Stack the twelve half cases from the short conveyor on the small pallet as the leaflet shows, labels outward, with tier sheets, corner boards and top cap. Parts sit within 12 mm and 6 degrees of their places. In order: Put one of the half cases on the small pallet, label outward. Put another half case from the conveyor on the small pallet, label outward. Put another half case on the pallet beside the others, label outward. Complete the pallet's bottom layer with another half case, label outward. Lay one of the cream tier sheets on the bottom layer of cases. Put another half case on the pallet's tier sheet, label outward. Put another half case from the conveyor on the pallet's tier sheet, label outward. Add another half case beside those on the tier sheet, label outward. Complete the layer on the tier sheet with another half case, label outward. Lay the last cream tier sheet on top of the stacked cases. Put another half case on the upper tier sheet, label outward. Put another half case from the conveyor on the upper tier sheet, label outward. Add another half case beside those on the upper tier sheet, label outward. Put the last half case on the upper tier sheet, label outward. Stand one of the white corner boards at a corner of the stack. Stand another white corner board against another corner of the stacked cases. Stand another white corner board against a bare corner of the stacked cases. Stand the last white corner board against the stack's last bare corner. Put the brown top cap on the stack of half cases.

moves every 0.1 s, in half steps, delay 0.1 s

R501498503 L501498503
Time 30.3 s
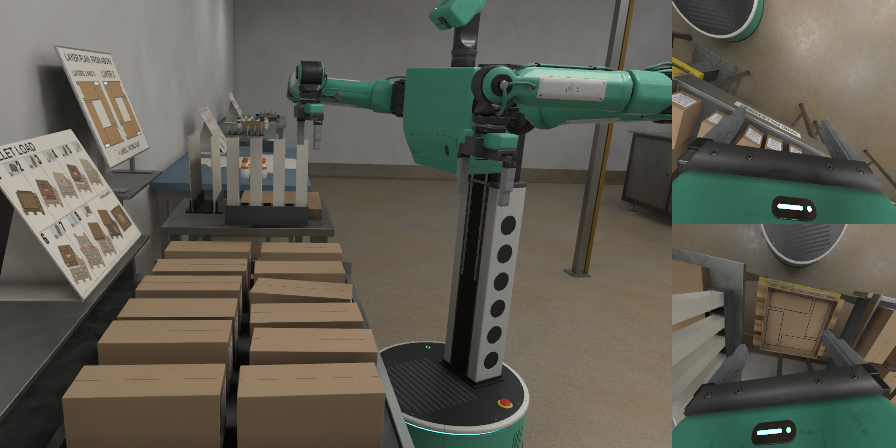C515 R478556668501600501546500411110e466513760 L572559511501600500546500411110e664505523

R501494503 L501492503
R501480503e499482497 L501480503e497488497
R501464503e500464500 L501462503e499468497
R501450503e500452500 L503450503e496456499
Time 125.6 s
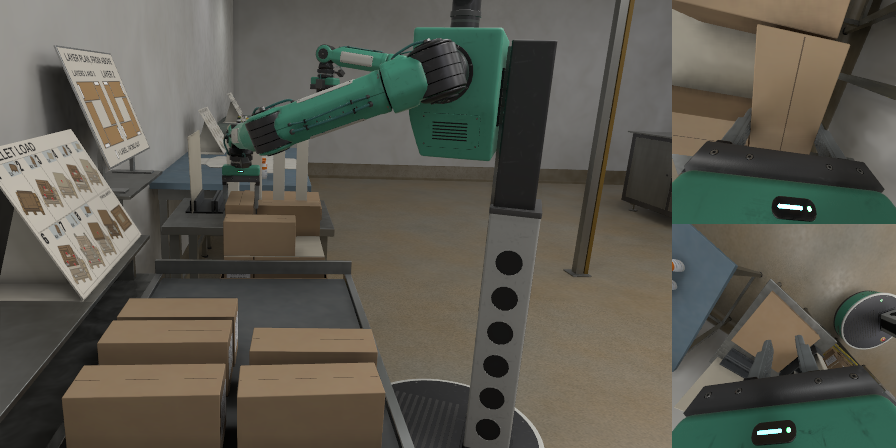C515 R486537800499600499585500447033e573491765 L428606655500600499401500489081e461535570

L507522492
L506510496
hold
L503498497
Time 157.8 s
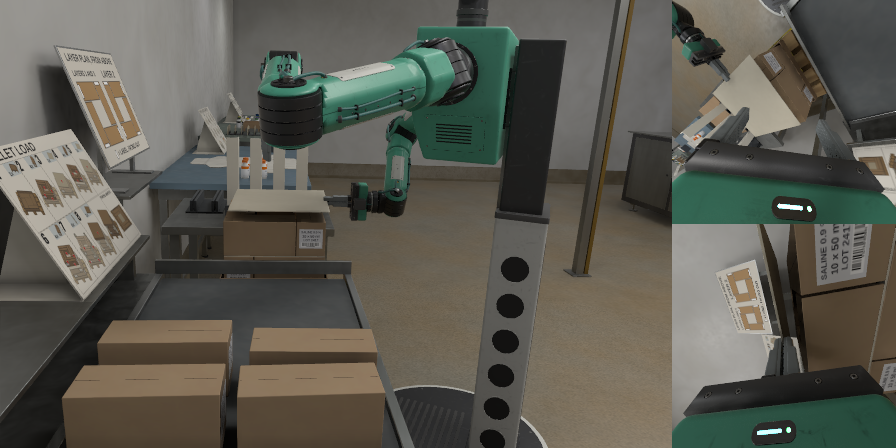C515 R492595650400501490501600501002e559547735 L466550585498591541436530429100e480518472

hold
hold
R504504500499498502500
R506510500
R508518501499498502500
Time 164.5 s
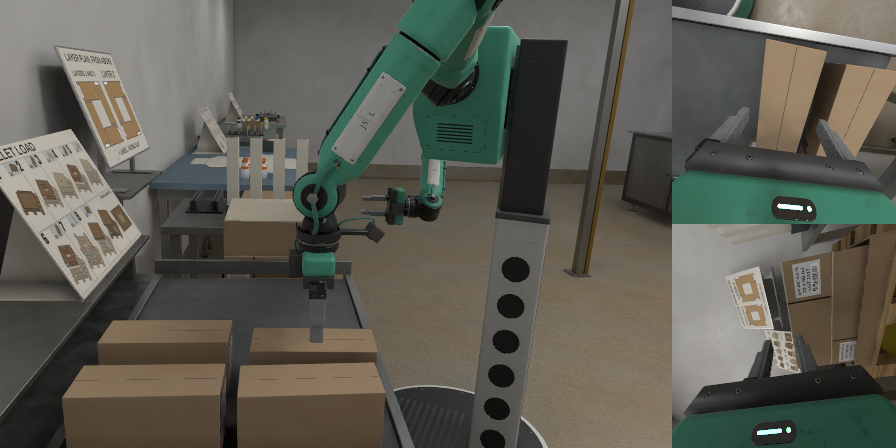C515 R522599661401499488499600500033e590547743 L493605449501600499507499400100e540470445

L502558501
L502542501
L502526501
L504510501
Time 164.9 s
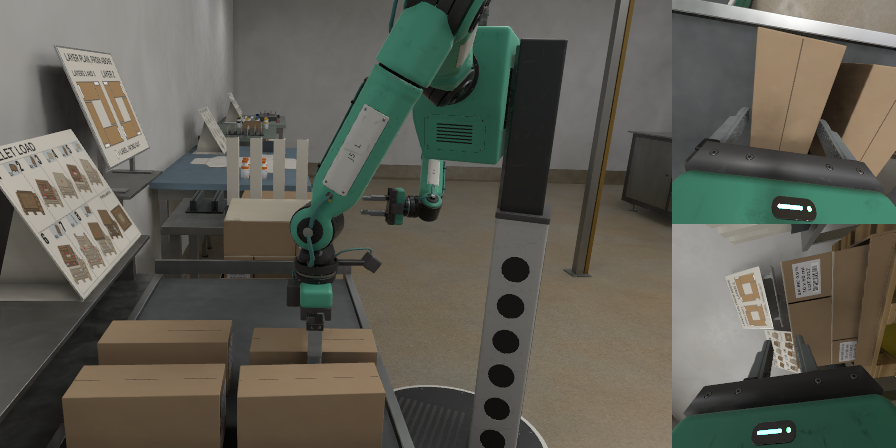C515 R522599661401499488499600500033e590547743 L493615448500600499507499400100e534476444

hold
hold
L502498501500500500467
hold
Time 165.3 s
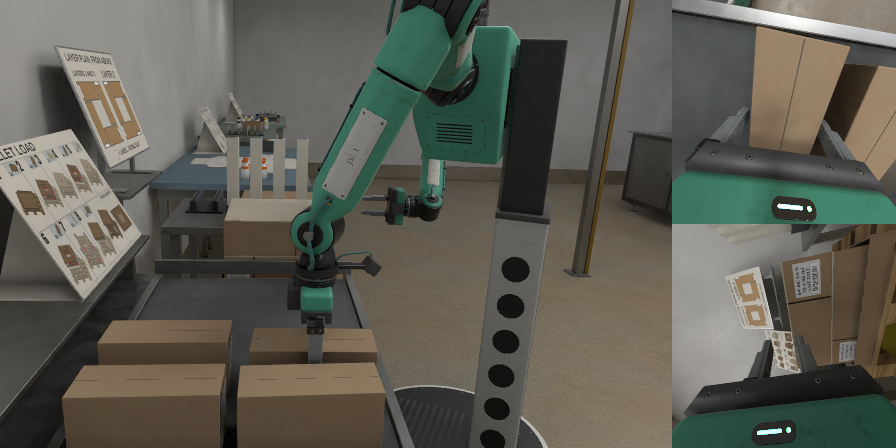C515 R522599661401499488499600500033e590547743 L493615449500600499507499400100e533476444

hold
hold
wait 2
R502498507496502499500 L501484503499502502500
R499496513494506498500 L500470511499504502500e522486500
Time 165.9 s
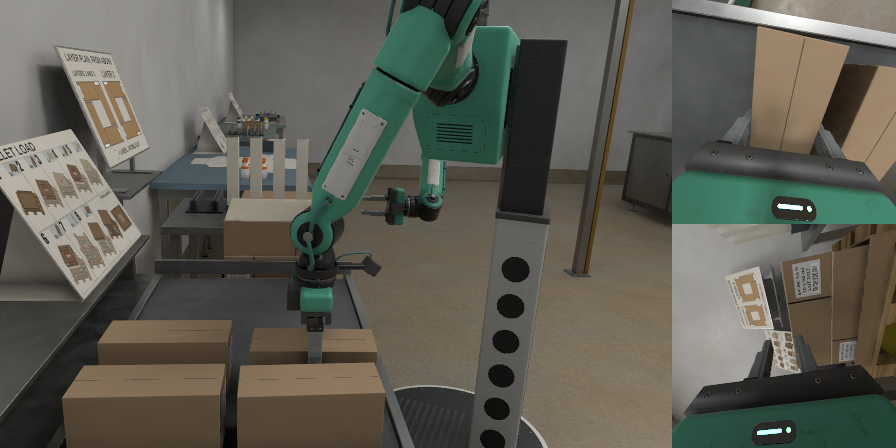C515 R522599661401499488499600500033e590547743 L493615449501600499507499400081e533476444

R497492523491510496500 L495454530500512500500
R498490533487514495500 L489442556500522500500
R495486545481518493500 L481444587499534502500
R494484554476524490500 L475452613499544502500
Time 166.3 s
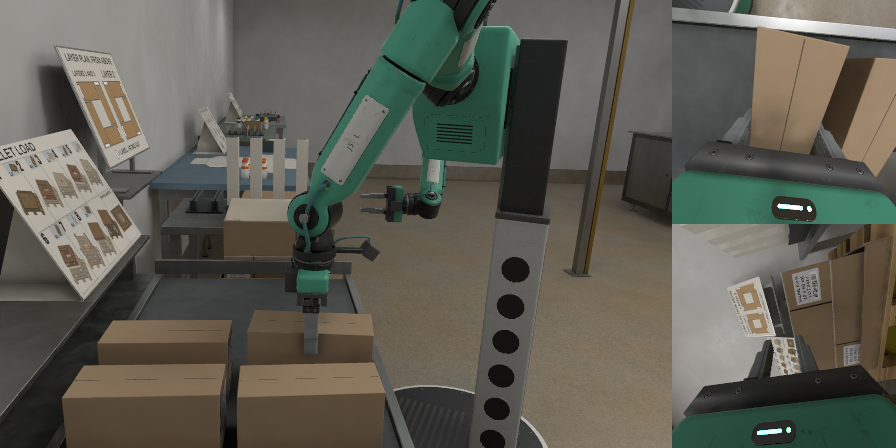C515 R521598665400502495502600493033e592546744 L492608455501600499498499400081e537473444

R493482562472528489500 L471462628500550500500
R491480567470530490500e516474513 L469466632502552501500e473534498
R489478571468532489500e514470514 L469470638501554503500e463548496
R492480570468534488500e516470513 L470470635501552503500e452558501
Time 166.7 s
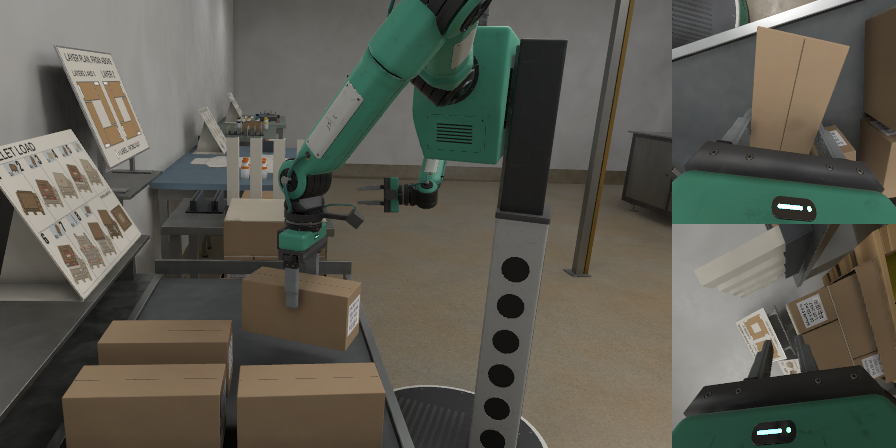C515 R519594677401510513506596473033e597541747 L485600480501600499463499407081e534475444

R493480572468534488500e521468513 L471468639502552501500
R494480571468534488500e518466514 L469466638502554501500
R492480568468532488500e516464513 L470468635501554503500
R492480568468532488500e516460513 L470470636501554503500
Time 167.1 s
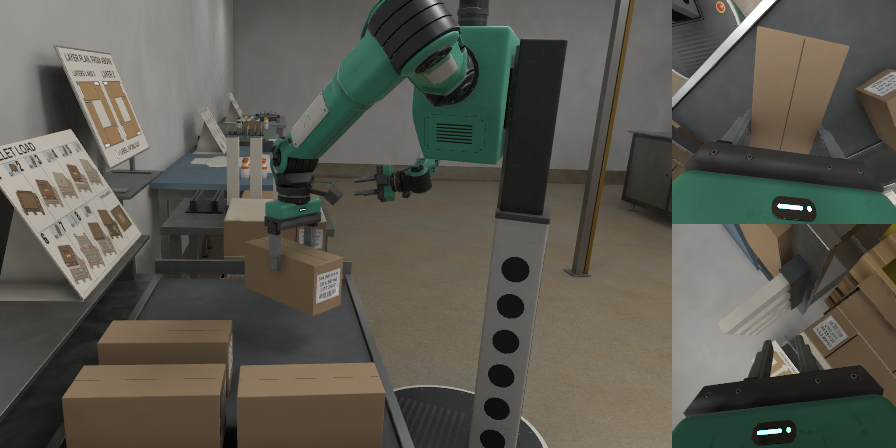C515 R516590694410526535505585448033e601532751 L477594512500600499427499432081e517494446

R494482571468534488500e516458513 L469470638502554501500
R494482569468534488500 L469468638502552501500
R495482567468532489500 L470468635501552503500
R496480565468532489500 L470468635501552503500
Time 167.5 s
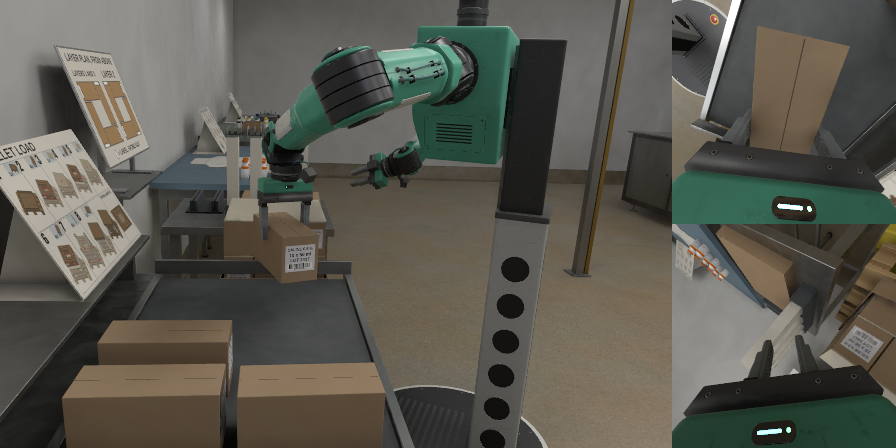C515 R514587707421542546498572431033e604525753 L471590538500600499408499461081e501510454

R497480563468532488500 L470468635502552501500
R497480563468534488500 L470468636502554501500
R495478561468532488500 L470470635501552503500e409542621
R496476559468532488500 L470470635501552503500e415528628
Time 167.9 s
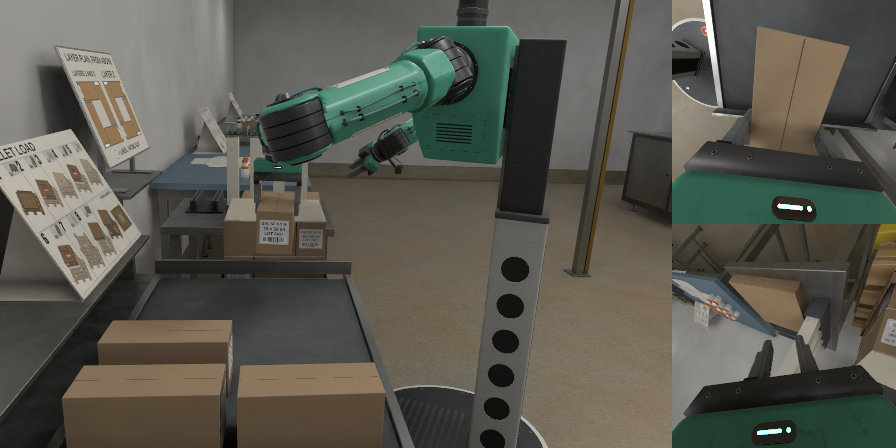C515 R513582722440561551484553417033e609515754 L463583570499600500400499505081e475528482

R496470554467532487500 L470466635502554501500e424518631
R497466551467534487540 L470466635500554500500e434508635
R497460546468532488540 L471468633502552501500e445498633
R496458542468532488536 L471468633502552501500e454492632
